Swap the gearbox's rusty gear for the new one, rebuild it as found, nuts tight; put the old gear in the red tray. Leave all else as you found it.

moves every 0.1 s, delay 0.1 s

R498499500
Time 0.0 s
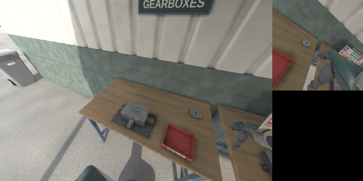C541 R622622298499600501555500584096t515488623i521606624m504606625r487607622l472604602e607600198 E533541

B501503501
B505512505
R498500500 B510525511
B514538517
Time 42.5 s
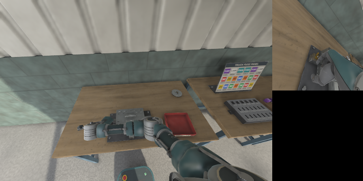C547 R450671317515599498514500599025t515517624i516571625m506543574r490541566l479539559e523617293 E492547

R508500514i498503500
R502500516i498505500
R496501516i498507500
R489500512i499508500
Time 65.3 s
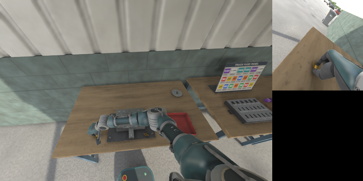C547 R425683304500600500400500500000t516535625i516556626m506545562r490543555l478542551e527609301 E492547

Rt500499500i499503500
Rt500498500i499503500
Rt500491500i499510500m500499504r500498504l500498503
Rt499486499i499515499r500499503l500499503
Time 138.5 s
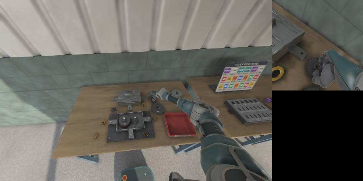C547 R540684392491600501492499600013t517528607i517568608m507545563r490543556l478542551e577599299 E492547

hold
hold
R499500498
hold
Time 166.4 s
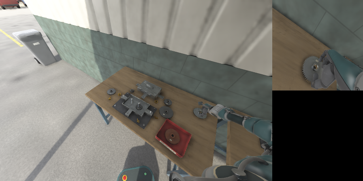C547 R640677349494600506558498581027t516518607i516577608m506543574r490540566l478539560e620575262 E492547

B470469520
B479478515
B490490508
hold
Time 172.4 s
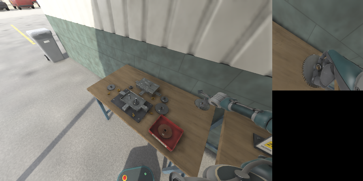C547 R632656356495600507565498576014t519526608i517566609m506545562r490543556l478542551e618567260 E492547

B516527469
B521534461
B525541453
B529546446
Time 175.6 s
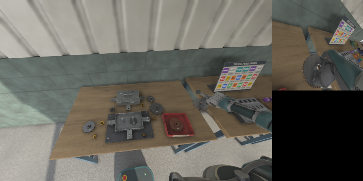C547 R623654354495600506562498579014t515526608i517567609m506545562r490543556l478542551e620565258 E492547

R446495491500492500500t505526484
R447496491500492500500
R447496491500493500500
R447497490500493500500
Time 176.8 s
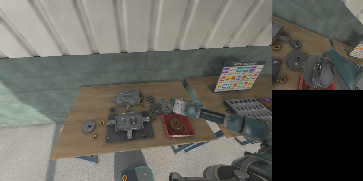C547 R553653343493600505531498595014t518526608i517566609m506545562r490543556l478542551e614579268 E492547

R447498491500493500500e483523519
R447498490500492500500e481523519
R447499491500492500500e478523520
R446499491500492501500e474523521
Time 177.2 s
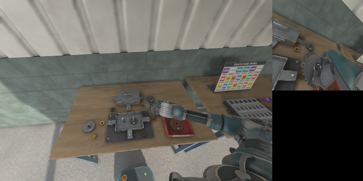C547 R533653340493600504522498598014t518526608i517566609m506545562r490543556l478542551e605589277 E492547

R447499491500493501500e473522521
R447499491500493500500e470521521
R447500490500492500500e467520520
R447500490500492500500e466519519
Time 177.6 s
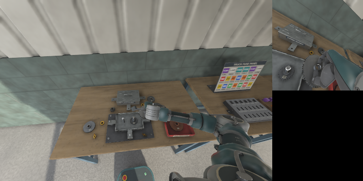C547 R511654336492600503511498599014t518526608i517566609m506545562r490543556l478542551e592600286 E492547

R448501490500493500500e464518518
R447500492500493500500e462516517
R447501491500492501500e461515515
R448502491500493501500e461513513
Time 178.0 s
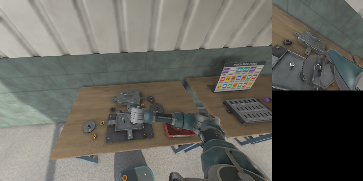C547 R488656333492600502500498600014t518526608i517566609m506545562r490543556l478542551e576607293 E492547

R454505491500494500500e463511511
R461505493501494500500e468508508
R477505495e482505503
R492503497e494502500
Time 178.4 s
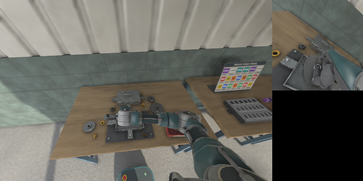C547 R473659330492600502492498600014t518526608i517566609m506545562r490543556l478542551e563611296 E492547

R500503498e500501499
R501503499e501501499
hold
R499499499
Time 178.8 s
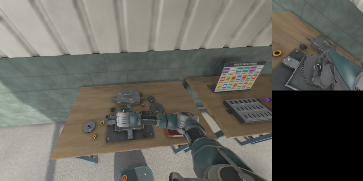C547 R473661330491600502492498600014t518526608i517566609m506545562r490543556l478542551e563612296 E492547

hold
Rt501526484
hold
hold
hold
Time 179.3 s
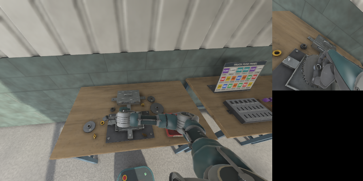C547 R473661330491600502492498600014t517526608i517566609m506545562r490543556l478542551e563612296 E492547

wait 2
R500497499
hold
R500498499
hold
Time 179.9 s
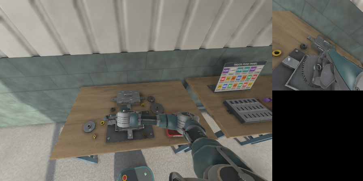C547 R473661330491600502492498600014t517526608i517566609m506545562r490543556l478542551e563612296 E492547

hold
R500500498500501500500
R500504498500503500500
R499507499
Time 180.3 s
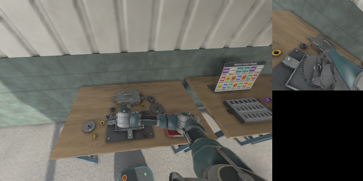C547 R473662330491600502494498600014t517526608i517566609m506545562r490543556l478542551e563613295 E492547

R499508499
R500512499
R500516498
R499518498
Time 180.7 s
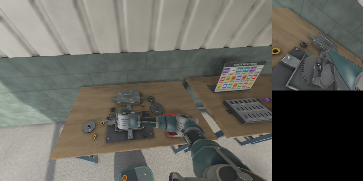C547 R473668330491600502495498600014t517526608i517567609m506545562r490543556l478542551e562615293 E492547

R500518498e497503497
R500518498e497502498
R500518498e497504497
R499519498e496505496
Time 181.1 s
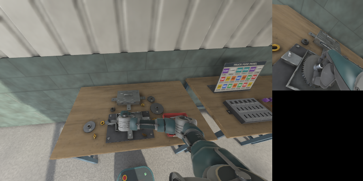C547 R473674331490599503495497600015t518526608i517566609m506546560r490543556l478542551e561616293 E492547

R499522497t502526485e496506496
R499523497
R499515498
hold
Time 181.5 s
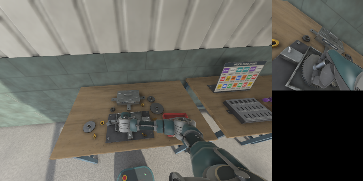C547 R473681330491600501495498600014t521526608i517566609m506545561r490543556l478542551e561618290 E492547

hold
R498499497
hold
R498501498t500520491i505479488
Rt500507497i502492497
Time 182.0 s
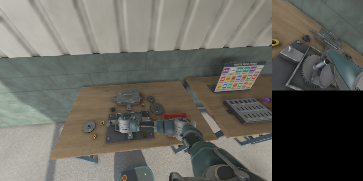C547 R473681330491600502495498600015t520526608i517566609m506545562r490543556l478542551e561618291 E492547

R498502497500500499500t500499500i500501500
Rt500499500
Rt499498500i499502500
Rt499497500i500502500
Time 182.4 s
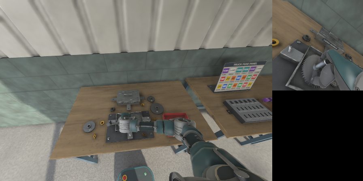C547 R473681330491600502495498600017t521524608i517568610m506545562r490543556l478542551e560618291 E492547

R498500498t498494500i499507499m500500502r500499501l500499501
R498489498t496490500i499512498m500500505r500499502
R498477498t496494499i499508498m500499510r500499505l500499504
R497470498t498499499i500503499r500499504l501499504
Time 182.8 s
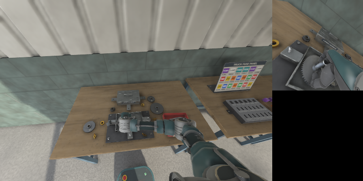C547 R473677330491600502495498600031t517515608i516578608m506544567r490542558l478540552e561617291 E492547

R495470497500499499500i500499500m501498509r500499507l501499506e501490510
R480474496500496499500m501501507
R465481495500492499500i500499500m500500503r500499505l500499504
R454491493500490500500m500501499r500500502l500500502
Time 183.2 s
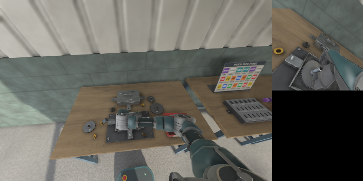C547 R466666329491600501489498599028t517517607i516577608m507544577r490540565l479539558e556615296 E492547

R449499492500489500500r500500501e462499508
R447505491500488500500m500500498e459499507
R447508492500488500500e458499504
R448510492500488500500e457499500
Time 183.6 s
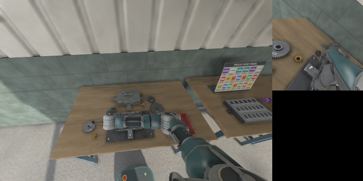C547 R444668326492600499472498596028t517517607i516577608m506544574r490540566l478539559e539614298 E492547

R448511492500488500500e457498497
R448513492500488500500e456497495
R448514492500488500500e455496492
R449515493500488501500e454494489
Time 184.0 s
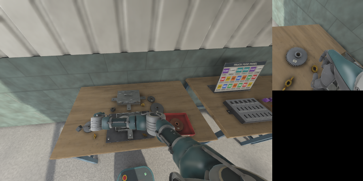C547 R422673323493600498455499589028t517517607i516576608m506544574r490540566l478539559e520613296 E492547

R452517492500489501500e454493485
R462517494501492501500e461494484
R474516495501494501500e470496486
R488510497e484498492
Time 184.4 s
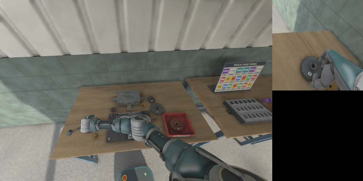C547 R405681321492600497444498583028t517517607i516576608m506544574r490540566l478539559e504611290 E492547

R497503499500499500500e495500497
R501500500
hold
hold
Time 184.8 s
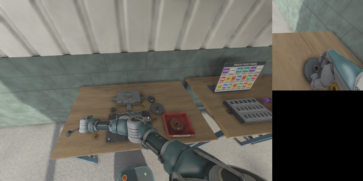C547 R404681321492600497443498582028t517517607i516576608m506544574r490540566l478539559e502610289 E492547

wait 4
R502500499
hold
R502499500
R501499500
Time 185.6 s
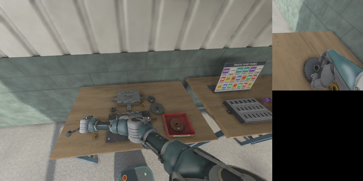C547 R404681321492600497443498582028t517517607i516576608m506544574r490540566l478539559e502611289 E492547

hold
R500501499t500503499i500497500
R501507500t500506499i501495500
R502512501i501495500
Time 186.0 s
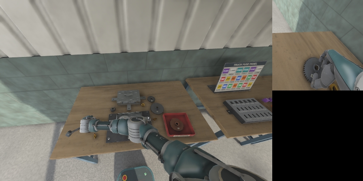C547 R404682321492600497443498582026t517519607i516575608m506544574r490540566l478539559e502611289 E492547

R501511500t500503500i501495500
R500506499i500495500
Ri500495500
R501502499t500496501i500495500
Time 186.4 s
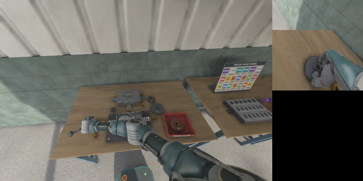C547 R404685322492600497443498582018t516523606i517569608m506544574r490540566l478539559e501611288 E492547

Rt501503499i501496498
Rt501513496i502488494m500500497r500500498l501500498
Rt503523492i504481488r500500497
Rt502522492i504479488m500500497l501500497
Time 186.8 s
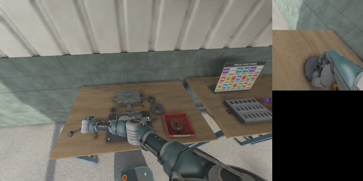C547 R404685322492600497443498582015t517525605i517566607m506544572r490540565l479539558e501611287 E492547

Rt503524491i505477487m500500497r500500497
Rm500500497r500500497l501500498
R501502499i504476486m500500497l500500498
Rm500500497r500500497l500500498
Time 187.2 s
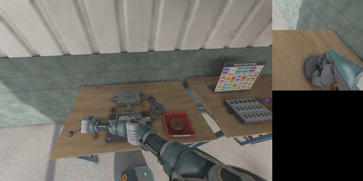C547 R404685321492600497443498582014t517526606i517567608m506544569r490540561l479539556e501611288 E492547

hold
Rt502523489m500500497r500501497l500501498
R502500499
R502496499
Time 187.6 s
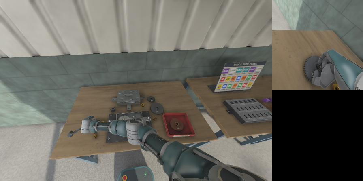C547 R404685322492600497443498582014t517526606i517567608m506544565r490541558l479540553e501611288 E492547

R501492499i505476485m500501498r499501498l500501498
R502486499t502521490i505478486
R513477500500503501500t502524488i505476485
R527471503500506501500r500502499l500501499e533500520
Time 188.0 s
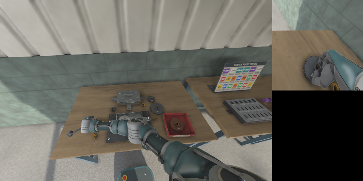C547 R406682321492600497443498582015t518526607i517566608m506545563r490542556l478541551e506612290 E492547

R540469505500508500500e541500521
R546472505500510500500t501524487e544501517
R549476505500511500500e545502513
R550479505500511500500e544502510
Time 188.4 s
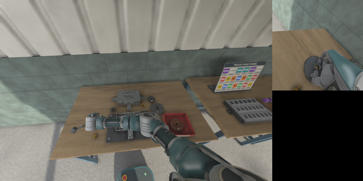C547 R422671323492600498455498589015t518526607i518566609m506545563r490543556l478542550e524613297 E492547

R551481506500511500500e544501507
R551483506500511500500e543499505
R551483505500511500500e542498503
R551484505500511499500e541497501
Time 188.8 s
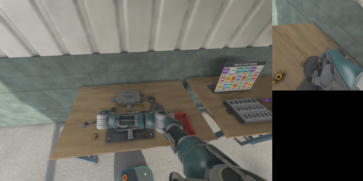C547 R444664326491600500470498595015t517526607i518566609m506545563r490543556l478542550e543613299 E492547

R552486505500511499500e541496498
R551488506500511500500e541495496
R546494505500510500500e537495494
R539498504500509499500e530496494
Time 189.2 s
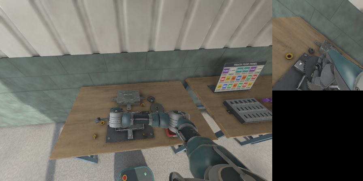C547 R466659329491600501485498599014t517526607i518566609m506545563r490543556l478542550e560611297 E492547

R522501502
R506503500500502500500
R499504499
R499504499
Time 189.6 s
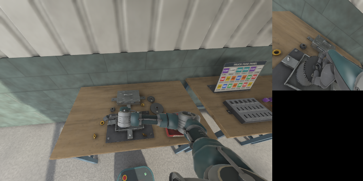C547 R474660330491600501492498600014t517526607i518566609m506545563r490543556l478542550e564612296 E492547

R500502499
hold
hold
hold
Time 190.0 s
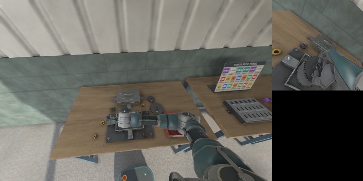C547 R474662330491600501492498600014t517526607i518566609m506545563r490543556l478542550e564612295 E492547

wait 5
R497498499
hold
hold
hold
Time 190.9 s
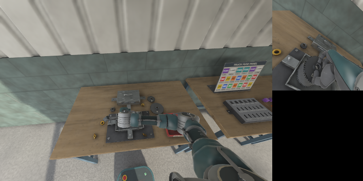C547 R473662330491600501492498600014t517526607i518566609m506545563r490543556l478542550e564612295 E492547

R500501499
R500504500
R500507500
R499509500
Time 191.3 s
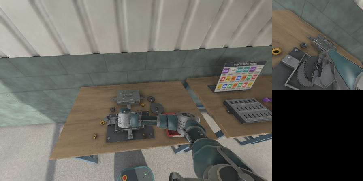C547 R474664330491600501492498600014t517526607i518566609m506545563r490543556l478542550e564613295 E492547

R499514499
R499519499
R499522499e497504497
R499521498
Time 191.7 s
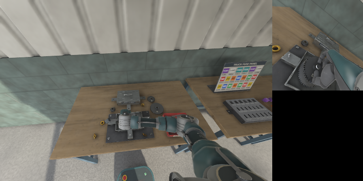C547 R473672330492600501492498600014t517526607i518566609m506545563r490543556l478542550e563615293 E492547

R499515498
R499509498
R498504499
hold
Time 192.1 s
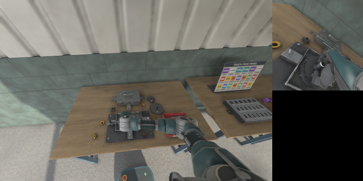C547 R473677330491600502492498600014t517526607i518566609m506545562r490543556l478542550e562616292 E492547

hold
R499502499t501513494i502486493
Rt499500500i500499500
Rt500499500i500501500
Rt500498500i500502500
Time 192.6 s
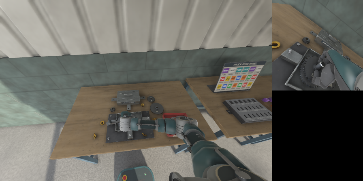C547 R473677331491600502492498600016t517525607i518568609m506545562r490543556l478542550e562616292 E492547

R499502498t500497500i500502500
R499500498t500497500i500503500
R498487498t499491501i499509499m500499505r500498504l500498503
R500472500t498491500i498509499l500499503
R507467507t499496500i499506499m500499509r500498507l501498506e510485511
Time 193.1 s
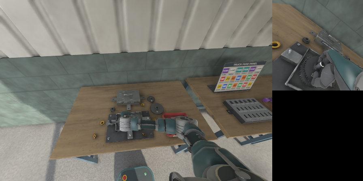C547 R473673330491600502492498600025t516519607i517574608m506544565r490542558l478541552e563615293 E492547

R517474515t500500499i499501499m500500507r500500504l501499503
R527487525m500500506r500500504l501498503
R534499531i500499500r500500502l501499503
R537504534r500500502
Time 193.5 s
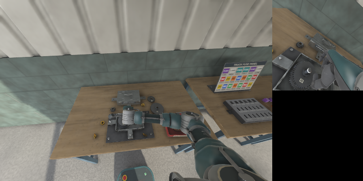C547 R482665339491600501492498600028t516517607i516577607m506544574r490541563l479539557e572608295 E492547

R537506535r500500502e523484500
R537507535l500500501
R537507535r500499501
R537508534
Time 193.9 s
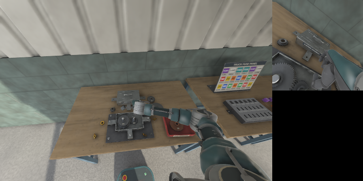C547 R498668354491600501492498600028t516517607i516576608m506544574r490541565l479539559e580602295 E492547

R536508534
R536509534e507489503
R536509535
R537510534500500499500
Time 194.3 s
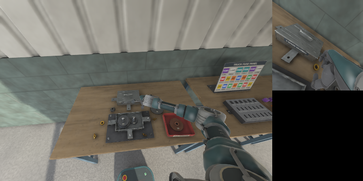C547 R514672370491600501492498600028t516517607i516576608m506544574r490540566l479539559e584598295 E492547

R536511534
R535512533
R533513531
R527513525
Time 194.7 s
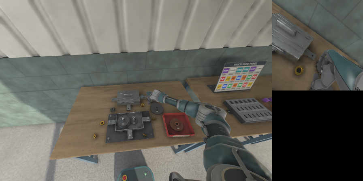C547 R530677385492600501492499600028t516517607i516576608m506544574r490540566l479539559e581596298 E492547

R518512517
R509506508
hold
R500499498
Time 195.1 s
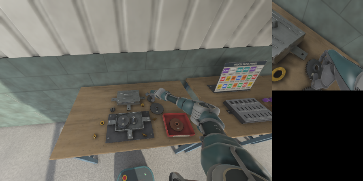C547 R537682391492600501492498600028t516517607i516576608m506544574r490540566l479539559e578597300 E492547

hold
hold
hold
hold
R499507499t501505500i501495500
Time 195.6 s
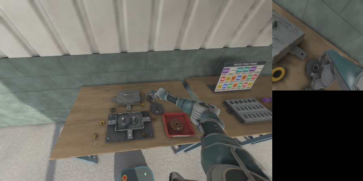C547 R537682391492600501492498600028t516517607i516576608m506544574r490540566l479539559e578597300 E492547

R499513499
R498512498i501495500
R498506498t500502500i500495500
Rt500502500i500495500
